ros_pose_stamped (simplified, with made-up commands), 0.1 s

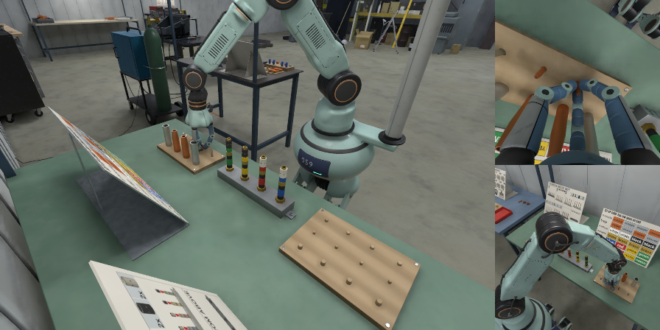R 381 -288 35, 0 0 -100, 6 100 0, 5, tips 0 -9 148, 10 5 148, -9 6 148. Base. Camera 833 404 496, -59 -58 -56, -71 70 2
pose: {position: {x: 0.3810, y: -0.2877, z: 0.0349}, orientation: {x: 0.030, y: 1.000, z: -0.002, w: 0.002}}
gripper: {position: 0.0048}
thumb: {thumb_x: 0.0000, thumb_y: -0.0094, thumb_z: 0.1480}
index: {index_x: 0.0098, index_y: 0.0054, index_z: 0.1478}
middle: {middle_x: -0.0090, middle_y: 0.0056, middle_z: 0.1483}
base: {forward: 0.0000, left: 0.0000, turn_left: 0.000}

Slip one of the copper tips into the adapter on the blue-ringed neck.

pose: {position: {x: 0.3809, y: -0.2877, z: 0.0345}, orientation: {x: 0.031, y: 1.000, z: -0.002, w: 0.003}}
gripper: {position: 0.0000}
thumb: {thumb_x: 0.0000, thumb_y: -0.0044, thumb_z: 0.1440}
index: {index_x: 0.0028, index_y: 0.0014, index_z: 0.1428}
middle: {middle_x: -0.0020, middle_y: 0.0006, middle_z: 0.1423}
base: {forward: 0.0000, left: -0.0002, turn_left: 0.000}
